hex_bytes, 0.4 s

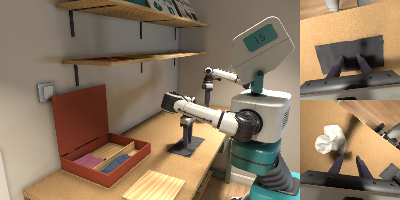R 436 445 1605, 0 100 0, -8 0 -100, 49. L 226 576 1214, 1 100 0, -53 0 -85, 54. Base. Camera 596, 0 25 97, 100 1 0

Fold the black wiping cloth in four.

8008008008008008009D17FC80783D800800800940800800800
